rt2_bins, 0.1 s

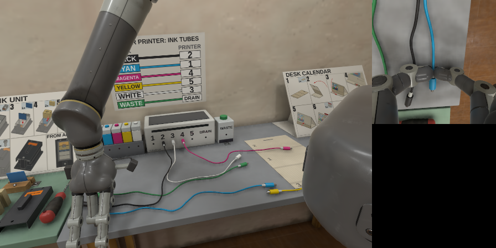R 572 212 5, -3 2 -100, -75 66 4, 0, tips 0 -14 158, 30 121 160, 0 9 160, -30 119 162. Base. Camera 122 332 405, 67 -64 -36, -71 -71 -6

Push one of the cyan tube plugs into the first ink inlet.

0 128 128 129 128 128 128 254 128 128 128 128 126 130 128 128 128 128 128 128 128 128 128
